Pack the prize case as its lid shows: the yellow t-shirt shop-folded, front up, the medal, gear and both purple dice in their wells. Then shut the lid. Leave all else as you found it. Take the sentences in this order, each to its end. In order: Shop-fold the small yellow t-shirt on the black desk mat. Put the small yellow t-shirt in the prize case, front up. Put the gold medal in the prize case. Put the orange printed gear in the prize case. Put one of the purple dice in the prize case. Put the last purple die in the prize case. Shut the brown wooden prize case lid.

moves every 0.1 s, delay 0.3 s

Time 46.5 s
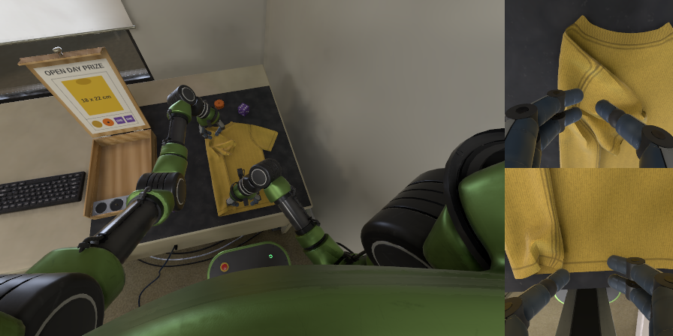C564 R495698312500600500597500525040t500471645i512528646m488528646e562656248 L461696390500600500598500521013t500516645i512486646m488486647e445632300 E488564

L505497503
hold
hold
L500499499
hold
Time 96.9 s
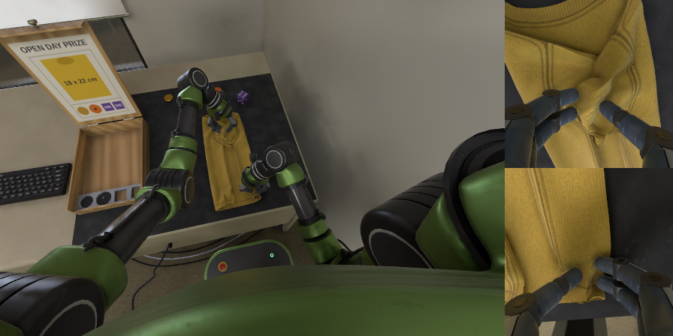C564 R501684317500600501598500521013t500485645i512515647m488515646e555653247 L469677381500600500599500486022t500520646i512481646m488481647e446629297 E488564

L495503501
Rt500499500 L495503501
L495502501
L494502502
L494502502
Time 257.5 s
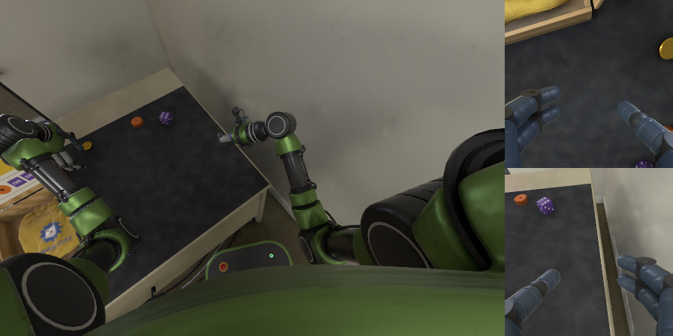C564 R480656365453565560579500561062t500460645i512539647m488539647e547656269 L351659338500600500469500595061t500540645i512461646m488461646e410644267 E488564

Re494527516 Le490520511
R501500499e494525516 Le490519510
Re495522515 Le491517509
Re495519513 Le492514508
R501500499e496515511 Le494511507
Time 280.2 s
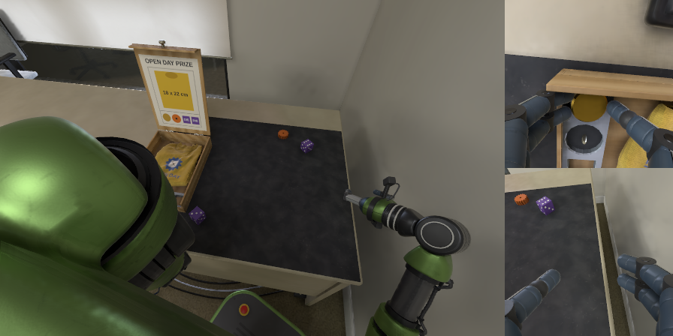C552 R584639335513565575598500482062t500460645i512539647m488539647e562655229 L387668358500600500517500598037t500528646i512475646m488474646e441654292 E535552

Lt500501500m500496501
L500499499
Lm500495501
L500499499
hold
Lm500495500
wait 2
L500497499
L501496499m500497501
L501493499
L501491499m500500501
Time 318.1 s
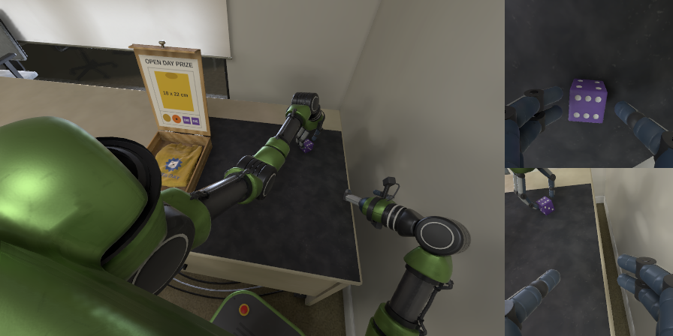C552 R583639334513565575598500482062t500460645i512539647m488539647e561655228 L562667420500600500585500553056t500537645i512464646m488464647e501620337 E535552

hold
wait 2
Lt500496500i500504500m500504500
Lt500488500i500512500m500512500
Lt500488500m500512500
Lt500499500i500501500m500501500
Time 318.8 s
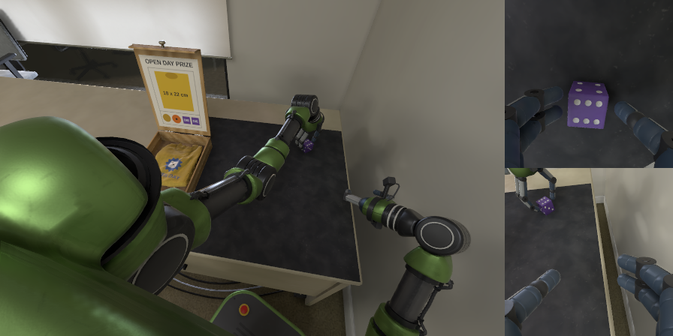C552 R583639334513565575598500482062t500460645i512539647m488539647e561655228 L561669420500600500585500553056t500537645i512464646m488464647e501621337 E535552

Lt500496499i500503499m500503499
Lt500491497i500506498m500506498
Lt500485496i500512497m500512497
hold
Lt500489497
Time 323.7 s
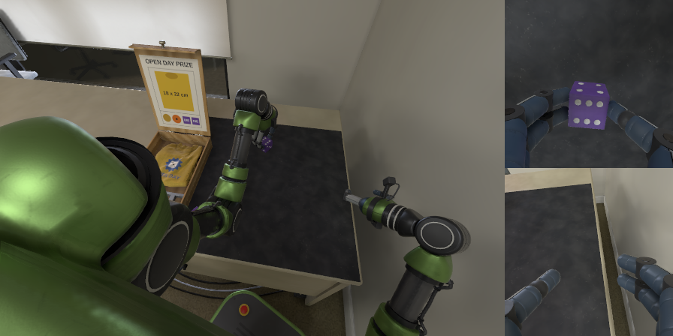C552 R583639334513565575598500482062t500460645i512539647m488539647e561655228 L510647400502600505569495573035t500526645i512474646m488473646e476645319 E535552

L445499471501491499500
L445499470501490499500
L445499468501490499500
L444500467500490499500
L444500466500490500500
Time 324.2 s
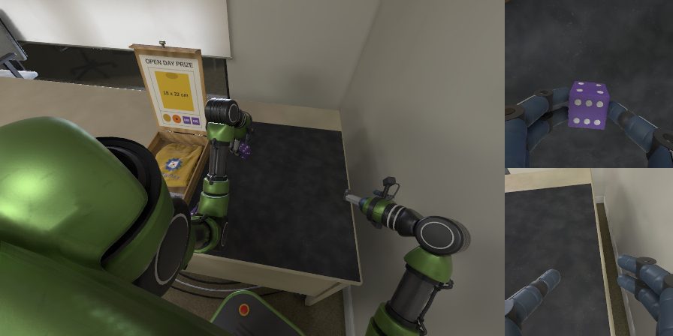C552 R583639335513565575598500482062t500460645i512539647m488539647e561655229 L487647390502600508559492581035t500526645i512474646m488473646e465652307 E535552

L445500467500490500500
L446499467501490500500
L447499467501490499500
L448499468501490499500
L450499469501490499500
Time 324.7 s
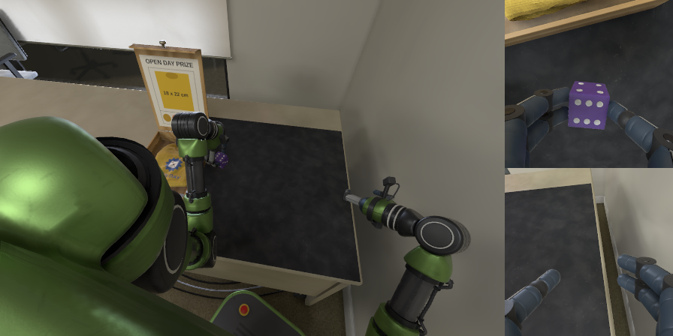C552 R583639335513565575598500482062t500460645i512539647m488539647e562655229 L465647378503600509547491588035t500526645i512474646m488473646e459655296 E535552

L452499471501490499500
L454500472501490500500
L456500475500491500500
L458501477499492500500
L461502480497493500500
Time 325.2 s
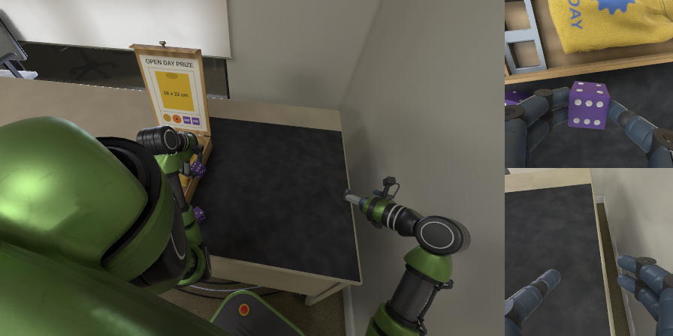C552 R584639335513565575598500482062t500460645i512539647m488539647e562655229 L446647367503599511535488593035t500526645i512474646m488473646e457657288 E535552

L463505481496494501500
L465509483495495501500
L468511484495495501500
L471513486495496501500
L476513488495496501500
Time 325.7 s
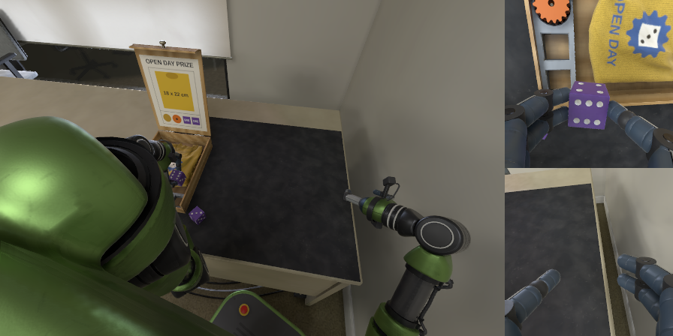C552 R584639335513565575598500482062t500460645i512539647m488539647e562655229 L432648360503599510526490596035t500526645i512474646m488473646e455657286 E535552

L479512490495497501500
L483511492496497501500
L485509493497497501500
L489507495
L492505496
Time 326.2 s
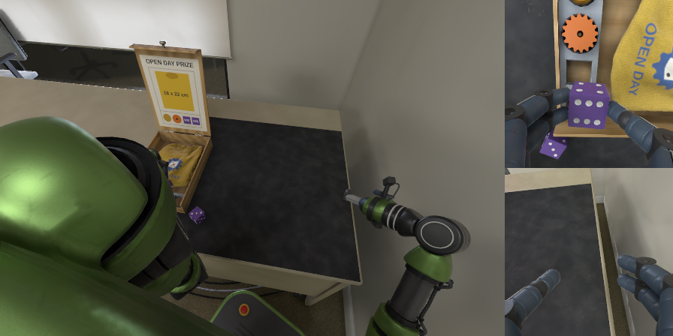C552 R584639335513565575598500482062t500460645i512539647m488539647e562655229 L420654355501600503521497598035t500526645i512474646m488473646e453657285 E535552

L495503497499499500500
hold
hold
hold
hold
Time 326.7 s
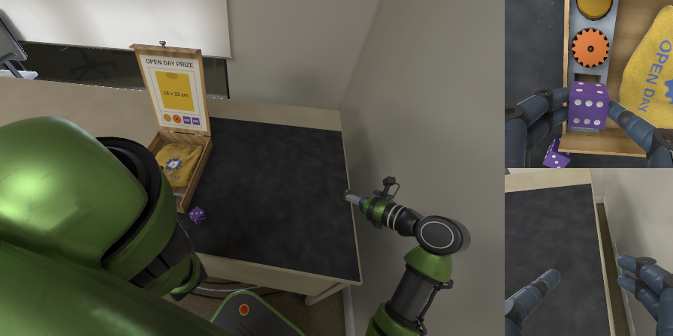C552 R584639335513565575598500482062t500460645i512539647m488539647e562655229 L417656353501600500518500598035t500526645i512474646m488473646e453657284 E535552

hold
L500500499
L500502499
L500504498500500501500
L500505498
L500506498
L500507498t500490498i500511497
L500507498
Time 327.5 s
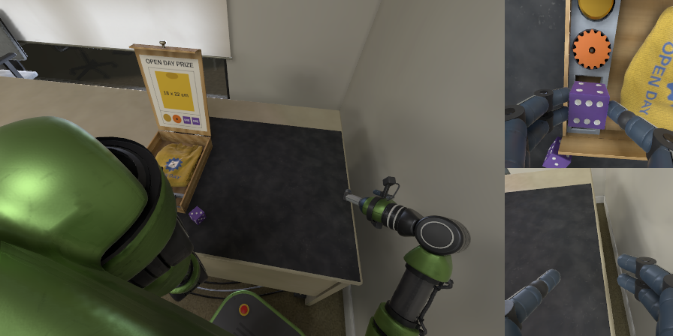C552 R584639335513565575598500482062t500460645i512539647m488539647e562655229 L416657353500600500518500598035t500526645i512474646m488473646e454657284 E535552

L500507499
L500507499
L500507499
L501505499
L501503499
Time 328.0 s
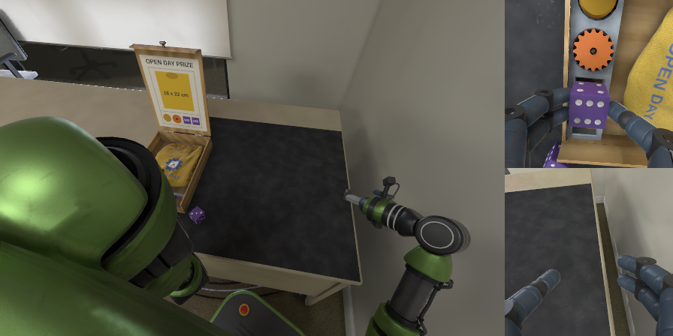C552 R584639335513565575598500482062t500460645i512539647m488539647e562655229 L416660353500600500518500598035t500526645i512474646m488474646e455657282 E535552

hold
L500500499
hold
hold
L500500499
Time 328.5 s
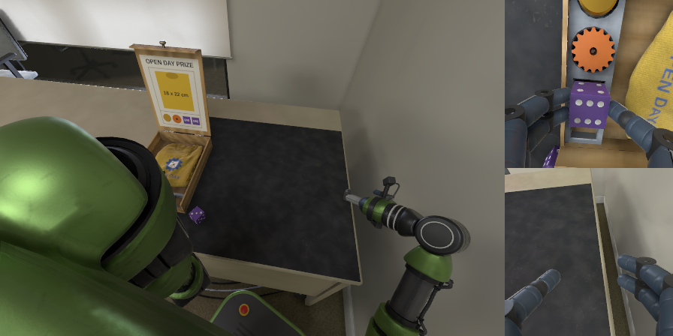C552 R584639335513565575598500482062t500460645i512539647m488539647e562655229 L416662353500600500518500598035t500526645i512474646m488474646e456657281 E535552

L500501499
L500502499
L500503499
L500503499
L500503499
L500503499501499500500
L500503499
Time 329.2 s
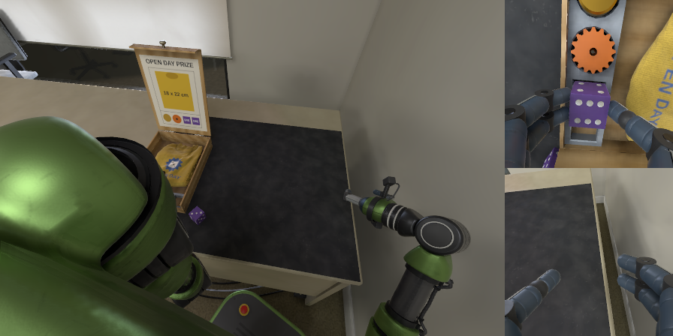C552 R584639335513565575598500482062t500460645i512539647m488539647e562655229 L416663353500600500518500598035t500526645i512474646m488474646e456657280 E535552

L500504499
L500504499
L500504499
L500504499
L500503499
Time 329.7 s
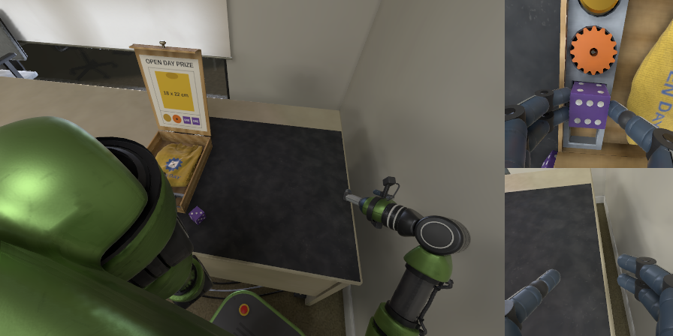C552 R584639335513565575598500482062t500460645i512539647m488539647e562655229 L416665353500600500517500599035t500526645i512474646m488474646e457658279 E535552

L500503499
L500503499
L500504499
L500504499
L500504499
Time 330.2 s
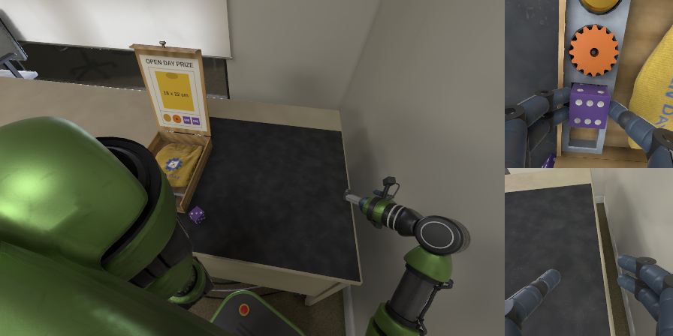C552 R584639335513565575598500482062t500460645i512539647m488539647e562655229 L416666353500600500517500599035t500526645i512474646m488474646e458658279 E535552

hold
L500499499
hold
hold
hold
hold
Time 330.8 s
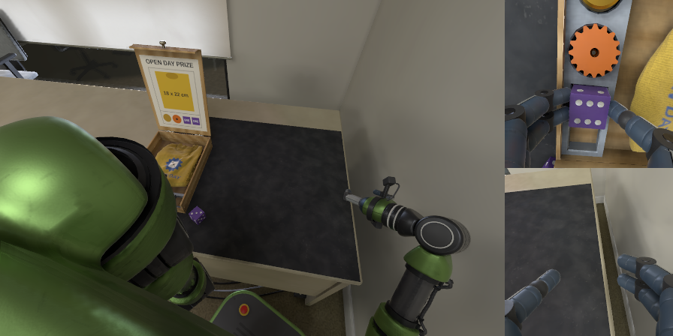C552 R584639335513565575598500482062t500460645i512539647m488539647e562655229 L416668353500600501517500599035t500526645i512474646m488474646e458658278 E535552

hold
Lt500490497i500508498m500508498
L500499499499501500500t500496499i500503499m500503499
L500498499t500501500i500499500m500499500
hold
L500497499t500502500i500498500m500498500
L500496499i500499500m500499500
L500495499t500504500i500496500m500496500
L500494499t500506500i500495500m500495500
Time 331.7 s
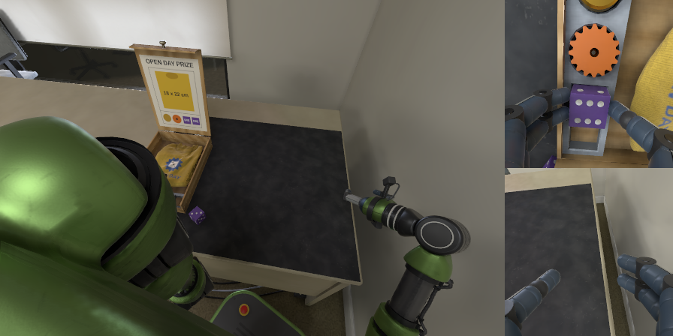C552 R584639335513565575598500482062t500460645i512539647m488539647e562655229 L416667353500600499518501598038t500528645i512473646m488473646e458658278 E535552

Lm500495500
Li500496500
L500498499
hold
hold
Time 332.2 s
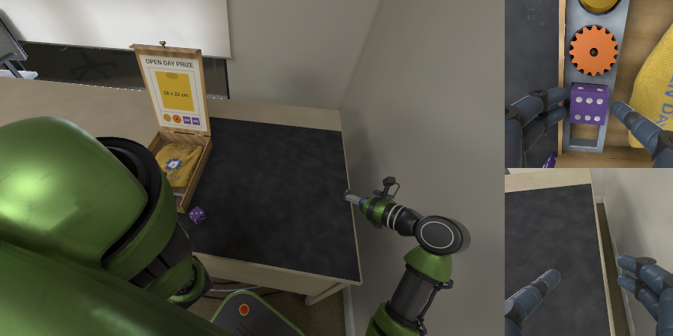C552 R584639335513565575598500482062t500460645i512539647m488539647e562655229 L416666353500600500518500598049t500534645i512468646m488468646e457658279 E535552

R500498499 L500497499
R500493499e500493500 L500492499e500493500
R500485499e500485500 L500485499e500485500
R500475499e500477501 L500476499e500477500
R500467499e502472503 L500468499e499473502
R500465498e502470503 L500465499e498471502
R500465499e502470503 L500465499e498470502
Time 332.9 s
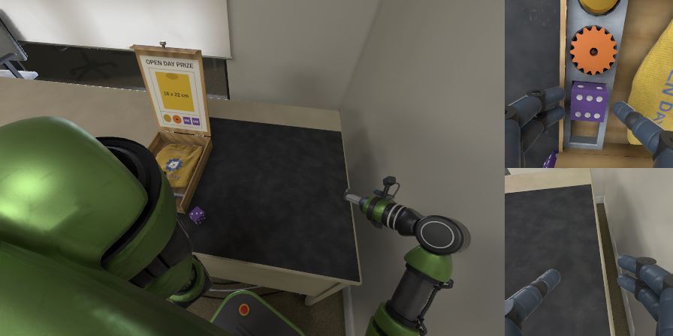C552 R584637335513565575598500482062t500460645i512539647m488539647e562653229 L416664353500600499518501598051t500535645i512466646m488467646e457655279 E535552

R500468499e501470501 L500467499e499470501
R500469499e500470500 L500469499e500470500
R500469498e500470500 L500469499e500470500
R500471498e500470499 L500471499e501470499
R500470498e500470500 L500470499e500470499
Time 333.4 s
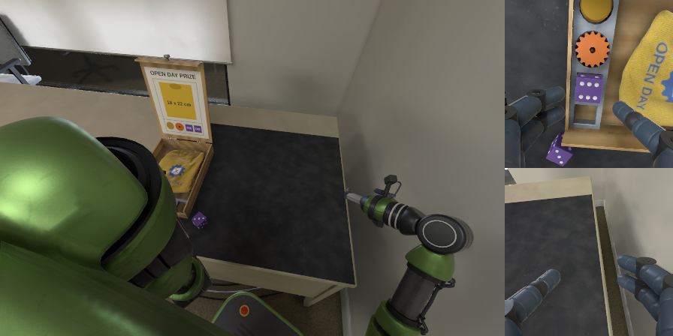C552 R584636331514565575598500481062t500460645i512539647m488539647e561654226 L416663351500600500519500598051t500535645i512466646m488467646e456656278 E535552

R500471499e500470500 L500470499e500470499
R500471499e500470499 L500471499e501470499
R500476499e498471496 L500476499e503470496
R500484499e498479496 L500484499e503478496
hold
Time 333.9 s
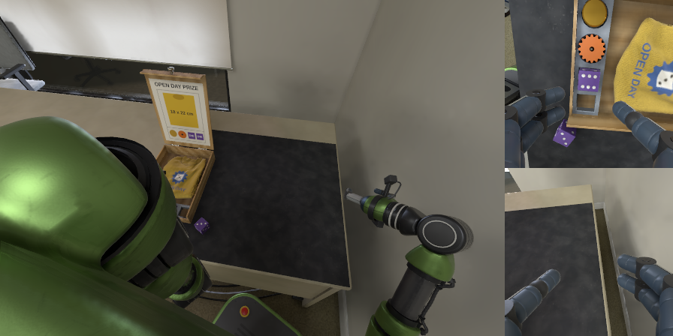C552 R585635340512565575599500484062t500460645i512539647m488539647e565652235 L418662356500600499517501599051t500535645i512466646m488467646e459654284 E535552

hold
hold
hold
L503499497t500504500i500496500m500495500
L506501496501501500500
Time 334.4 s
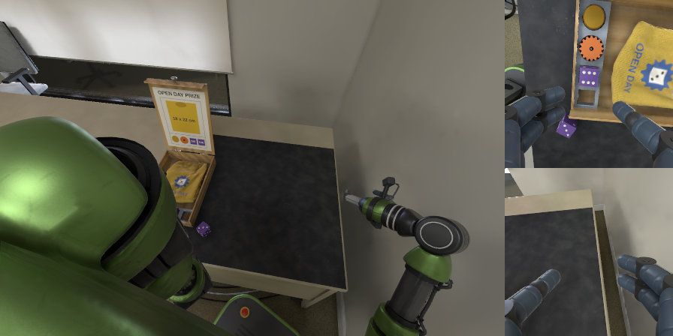C551 R582640335513565575599500484062t500460645i512539647m488539647e561656229 L414667352500600500517500599051t500535645i512466646m488467646e456658278 E535552

L511503493501503500500t500504500
L514505492501504500500
L519506490501506500500
L522509489501507499500
L525510487501508499500
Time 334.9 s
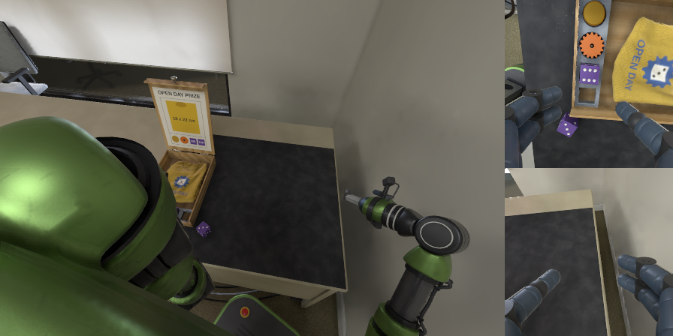C551 R582640335513565575599500484062t500460645i512539647m488539647e561656229 L417668350500600500519500598059t500539645i512463646m488462646e458659276 E535552

L527512486501509499500
L528513486502509500500
L527513486502509500500
L526514486502509500500
L526514486501510500500
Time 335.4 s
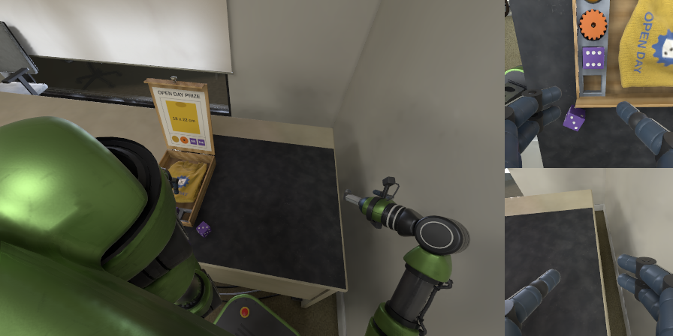C551 R582640335513565575599500484062t500460645i512539647m488539647e561656229 L425671347500600501528499596059t500539645i512463646m488462646e463659270 E535552

L525515487501510500500
L524515487501510500500
L523515488500510500500
L522515488499510500500
L521515488499511500500
